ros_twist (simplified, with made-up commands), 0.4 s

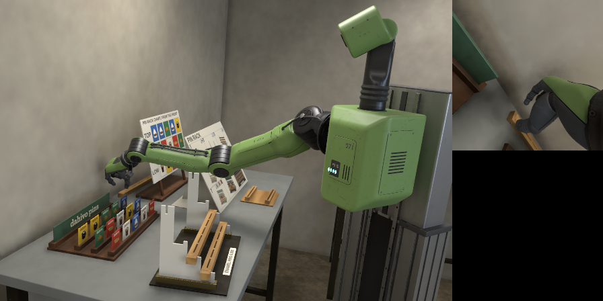R 478 -735 65, -32 -45 -84, 73 -68 9, 18, tips 20 20 125, 21 72 126, 6 34 76, -9 33 68. Base. Camera 837 669 552, -48 -84 -23, -87 48 7

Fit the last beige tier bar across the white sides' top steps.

twist: {linear: {x: -0.031, y: -0.051, z: -0.073}, angular: {x: 0.00, y: 0.00, z: 0.00}}
gripper: {position: 0.018}
thumb: {thumb_x: 0.000, thumb_y: 0.000, thumb_z: 0.000}
index: {index_x: 0.000, index_y: 0.000, index_z: 0.000}
middle: {middle_x: 0.000, middle_y: 0.000, middle_z: 0.000}
ring: {ring_x: 0.000, ring_y: 0.000, ring_z: 0.000}
cmd_vel: {linear: {x: 0.000, y: 0.000}, angular: {z: 0.000}}
